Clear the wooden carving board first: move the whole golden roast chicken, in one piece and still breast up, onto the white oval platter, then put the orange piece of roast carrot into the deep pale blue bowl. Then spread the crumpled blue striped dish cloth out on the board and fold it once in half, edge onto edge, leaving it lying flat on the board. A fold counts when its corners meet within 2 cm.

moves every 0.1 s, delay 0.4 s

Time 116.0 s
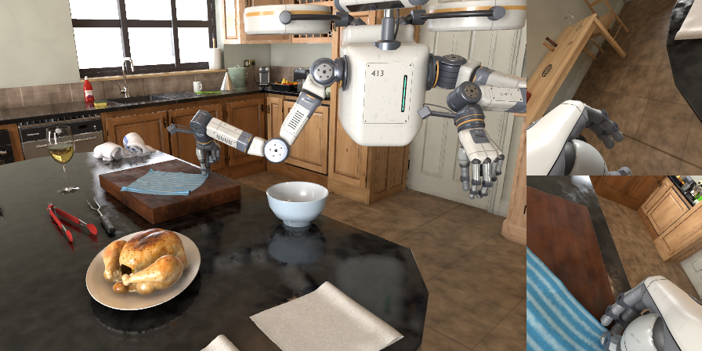C518 R444610613499600500502500600000t515539624i525556627m506550626r490540566l479540560e508583573 L617585483504600503498497600030t515476624i524430625m506430625r490460566l479461560e681540523

Rt500507499m500498499
Rt501511496i498495498m500494497r500500499l500500499
Rt501519492i497491496m499489494r500500497l500500497
Rt502524489i496489495m498487493l501500497
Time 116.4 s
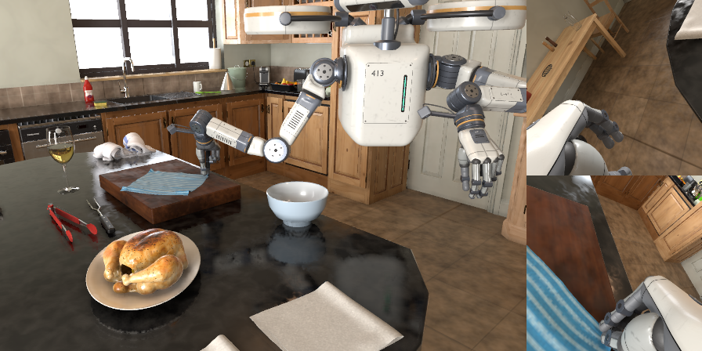C518 R444610613499600499502501600000t515540625i524548625m506550626r490540566l479540560e508583573 L617585483504600503498497600030t515476624i524430625m506430625r490460566l479461560e681540523

Rm498487493r500500497
R501504498r500500497l501501498
R502499500l500500498
R504495503r500500497l500500498
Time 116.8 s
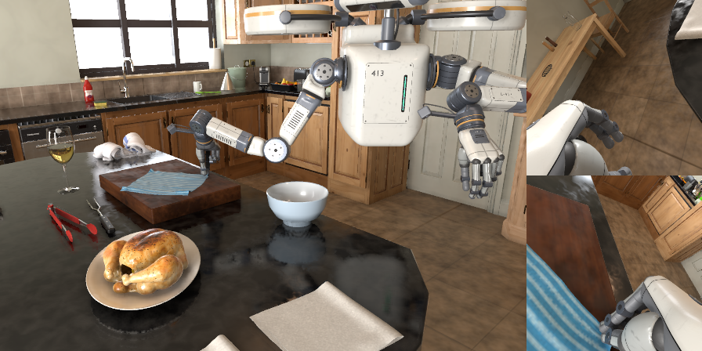C518 R444610612499600498502502600000t515541625i524546624m507550626r490540564l478540558e508583573 L617585483504600503498497600030t515476624i524430625m506430625r490460566l479461560e681540523

R507492508r500500497l500500498
R509492511l500501498e501500495
R509495511r500501497l500501498e502500493
R507497507l500501498
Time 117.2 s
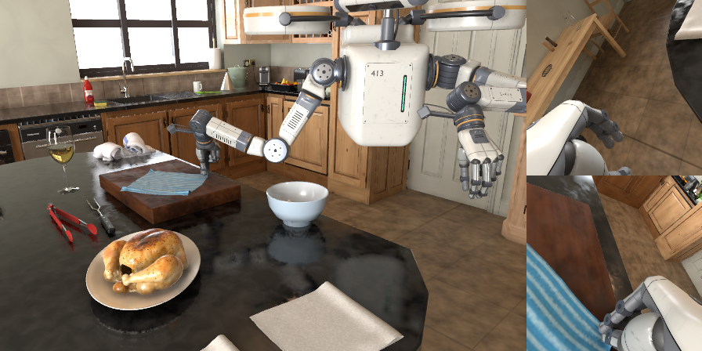C518 R445610612500600498502502600000t515541625i524546624m507550626r490540561l479540555e508583573 L616585483504600503498497600030t515476624i524430625m506430625r490460566l479461560e681540523

hold
R501500501r499501499l500501499
hold
Rr499502499
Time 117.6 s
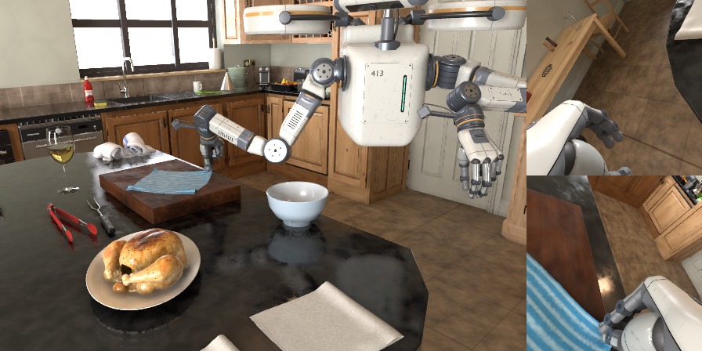C518 R448607617500600497502503600000t515541625i524546624m507550626r491541558l479541553e509583572 L616585483504600503498497600030t515476624i524430625m506430625r490460566l479461560e681540523

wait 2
R496496497501498500500
R490490493502496500500
R484485489502494500500
R479481487501493501500e485488491
